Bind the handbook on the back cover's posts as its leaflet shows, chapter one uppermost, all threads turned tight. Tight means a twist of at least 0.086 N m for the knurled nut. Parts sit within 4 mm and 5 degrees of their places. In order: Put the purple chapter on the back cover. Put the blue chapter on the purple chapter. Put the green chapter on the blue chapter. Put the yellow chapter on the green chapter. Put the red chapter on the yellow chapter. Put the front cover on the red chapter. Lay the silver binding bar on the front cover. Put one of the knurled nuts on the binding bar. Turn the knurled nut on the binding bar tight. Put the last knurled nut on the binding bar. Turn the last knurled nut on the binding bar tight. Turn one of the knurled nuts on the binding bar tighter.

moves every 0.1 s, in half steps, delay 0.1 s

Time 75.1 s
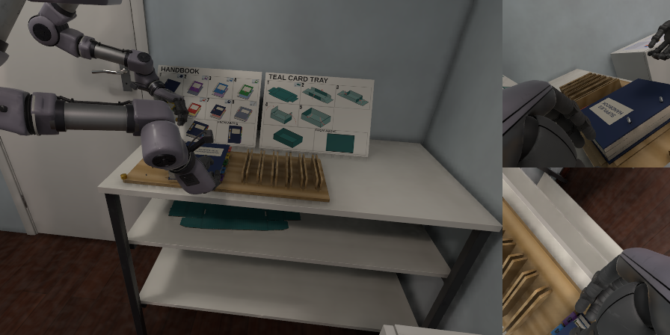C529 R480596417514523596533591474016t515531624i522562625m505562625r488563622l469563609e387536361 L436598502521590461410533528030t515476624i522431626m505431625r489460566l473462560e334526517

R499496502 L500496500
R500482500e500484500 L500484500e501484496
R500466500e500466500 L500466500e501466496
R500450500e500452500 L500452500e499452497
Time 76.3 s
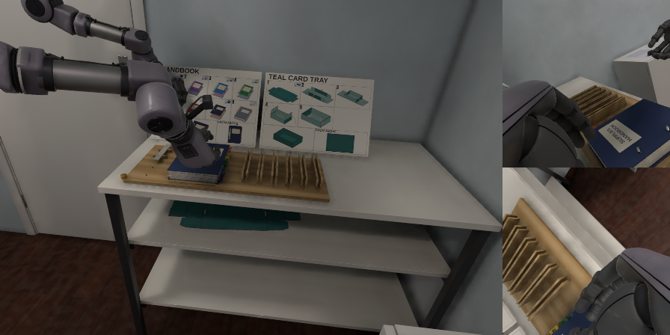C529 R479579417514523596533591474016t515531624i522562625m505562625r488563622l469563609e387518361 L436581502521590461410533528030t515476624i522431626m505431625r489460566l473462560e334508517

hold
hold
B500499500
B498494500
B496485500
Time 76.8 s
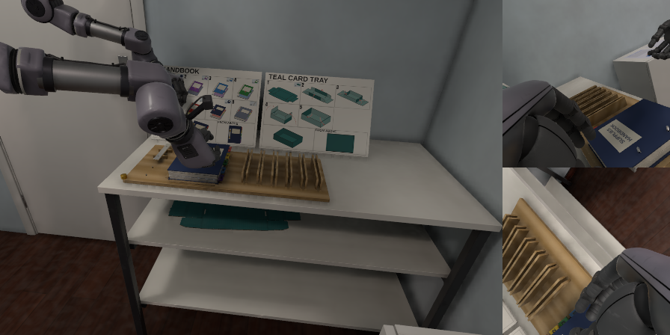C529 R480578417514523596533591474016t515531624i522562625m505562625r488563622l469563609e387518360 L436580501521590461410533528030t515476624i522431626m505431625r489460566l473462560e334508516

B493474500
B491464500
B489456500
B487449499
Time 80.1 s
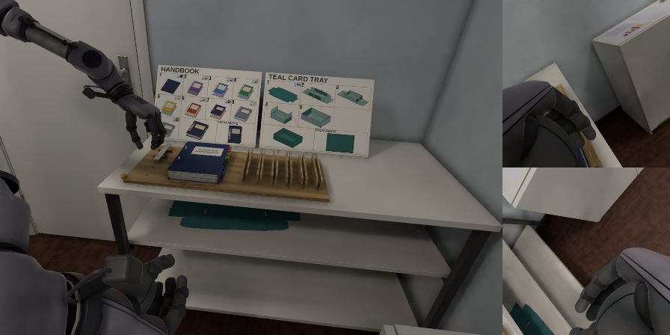C529 R479578314515523596533591473016t515531624i522562625m505562625r488563622l469563609e385518258 L432590441510598483403513519030t515476624i522431626m505431625r489460566l473462560e340498449

L492532628521486513500
L493536620519488513500
L493542605516490509500
L494550589511494506500
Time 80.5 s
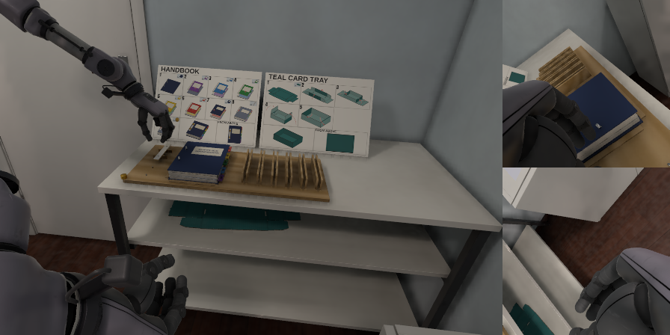C529 R479578314515523596533591473016t515531624i522562625m505562625r488563622l469563609e385518258 L430597467502600496401503512030t515476624i522431626m505431625r489460566l473462560e346498456

L494556572505496504500
L494552557
L498532533502500501500
L499512510
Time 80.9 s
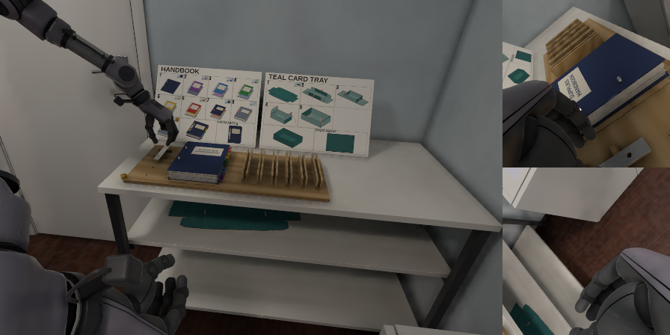C529 R479578314515523596533591473016t515531624i522562625m505562625r488563622l469563609e385518258 L429607480500600499400500509030t515476624i522431626m505431625r489460566l473462560e352503457

hold
hold
L499516502t500499500i500502500m500501500
L497532501t500498500
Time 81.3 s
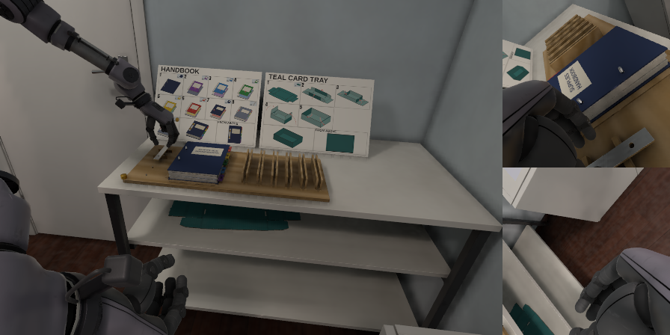C529 R479578314515523596533591473016t515531624i522562625m505562625r488563622l469563609e385518258 L429608481500600500400500510030t515476624i522431626m505431625r489460566l473462560e353504457

L498538499t501492498i500505499m500504499r500500498l500500498
L500530500t500499500i500501500m500501500r500500501l500501500
L502518501i500499500r500500501l500500501
Lr500500501l500500501
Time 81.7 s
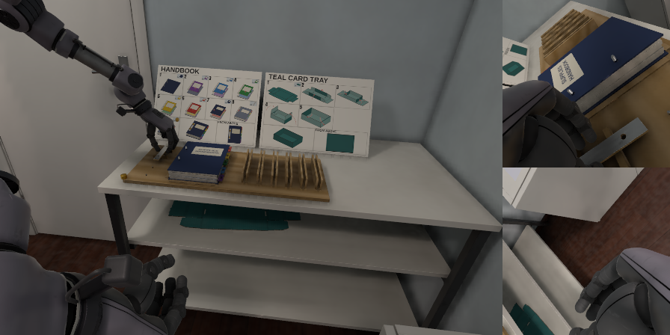C529 R479578314515523596533591473016t515531624i522562625m505562625r488563622l469563609e385518258 L429615481500600500400500510022t515471623i522435625m505434625r489460565l473462559e357509454

hold
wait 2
Lt500499500i500502500m500501500
Lt500495500i500505500m500504500
hold
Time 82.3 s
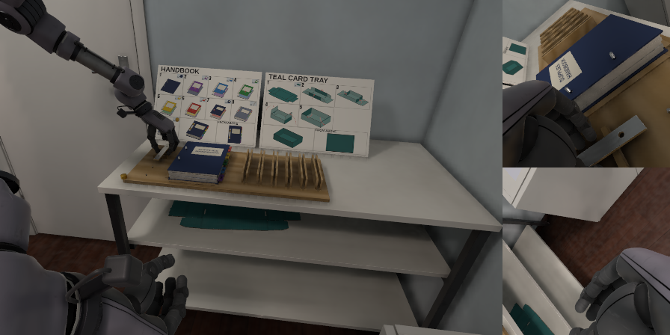C529 R479578314515523596533591473016t515531624i522562625m505562625r488563622l469563609e385518258 L429616481500600500400500510026t515474624i522433625m505433625r489460566l473462560e357510453

Lt500496500i500505500m500504500
Lt500496500i500505500m500504500
Li499505500m500504500
Lt500501500i500501500m500505500
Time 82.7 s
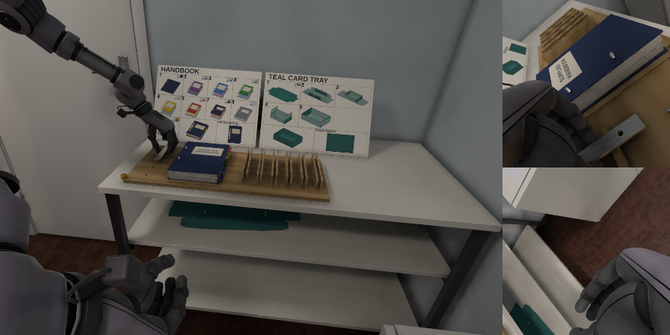C529 R479578314515523596533591473016t515531624i522562625m505562625r488563622l469563609e385518258 L429616481500600500400500510016t515469625i522439626m505438625r489460566l473462560e357510453

Lt501496499i500502499m500501499r500500499l500500499
Lt501494498i500503499r500500497l500500498
Lt501492498i500504499m500501499l500500497
Lr500500497
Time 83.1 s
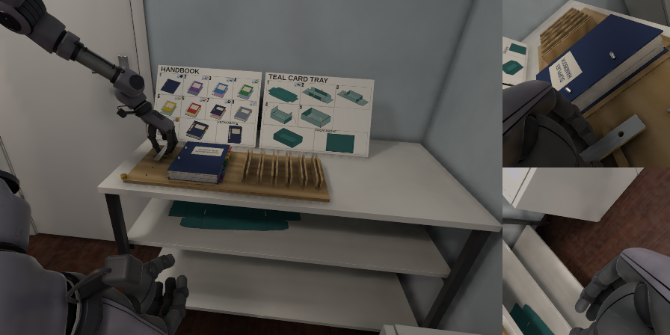C529 R479578314515523596533591473016t515531624i522562625m505562625r488563622l469563609e385518258 L429616481500600500400500510015t515469624i522439626m505439625r489460565l473462559e357510453

L500500500t500494499r500500497l500500498
Ll500499498
L500498500
L499480502r500499499
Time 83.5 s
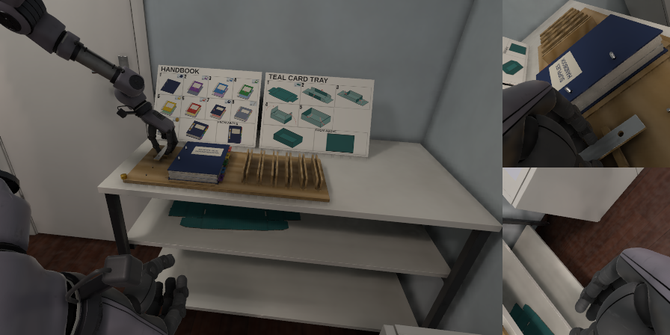C529 R479578314515523596533591473016t515531624i522562625m505562625r488563622l469563609e385518258 L429616481500600500400500510015t515469624i522439626m505439625r489460561l473462555e357510453

L500462500
L506452496
L516454488
L535462478
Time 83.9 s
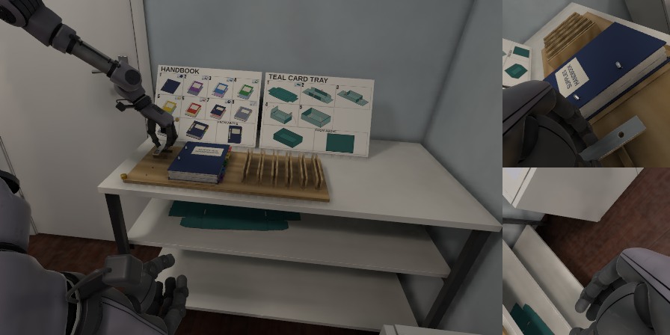C529 R479578314515523596533591473016t515531624i522562625m505562625r488563622l469563609e385518258 L429608481500600500400500510015t515469625i522440626m505439625r489459560l473462555e353504457

L553470467
L564482458
L570488453
L565498454
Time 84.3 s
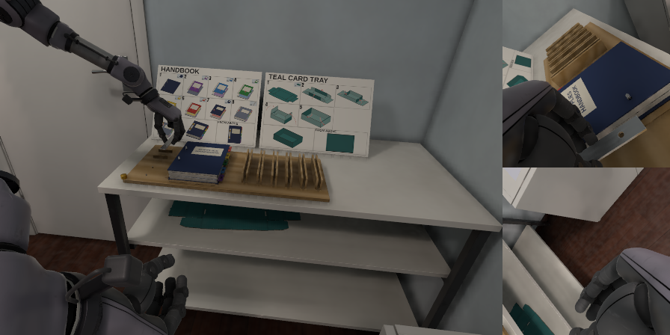C529 R479578314515523596533591473016t515531624i522562625m505562625r488563622l469563609e385518258 L440603474500600500400500510015t515469625i522440626m505439625r488459560l473462555e355510451

L558506458
L536508472
hold
hold
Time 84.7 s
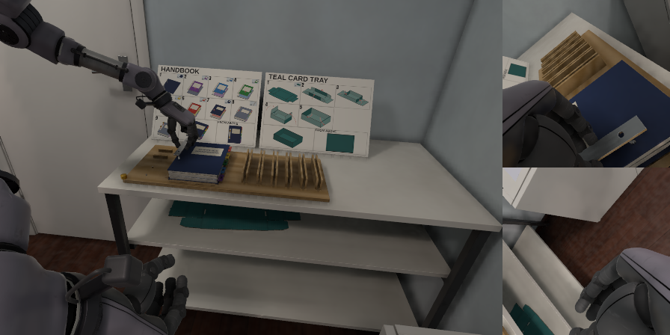C529 R479578314515523596533591473016t515531624i522562625m505562625r488563622l469563609e385518258 L450603466500600500400500510015t515469625i522440626m505439625r488459560l473462555e359518444

hold
hold
hold
L499506497500498500500
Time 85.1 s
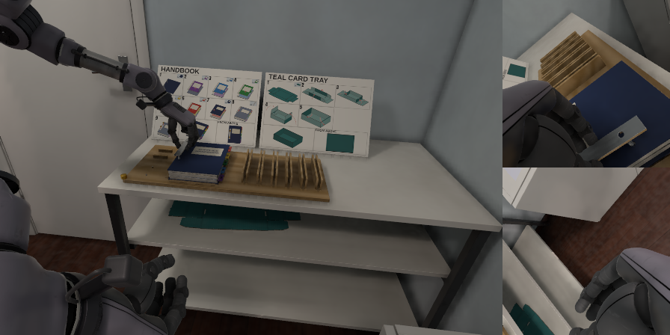C529 R479578314515523596533591473016t515531624i522562625m505562625r488563622l469563609e385518258 L450603467500600500400500510015t515469625i522440626m505439625r488459560l473462555e359518444

L497514497
L497516497500498500500
L498514499
L500512500
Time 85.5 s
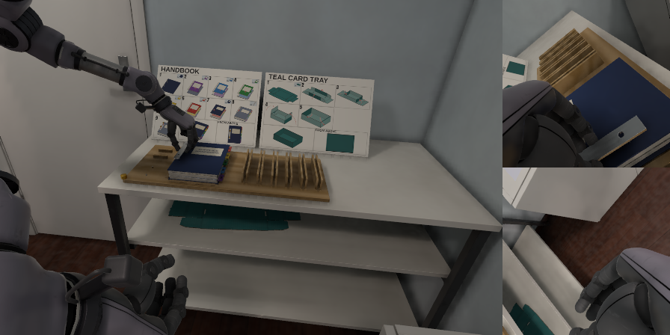C529 R479578314515523596533591473016t515531624i522562625m505562625r488563622l469563609e385518258 L449606466500600500400500508015t515469625i522440626m505439625r488459560l473462555e360519442

L500512500
L500508500
hold
L500500500
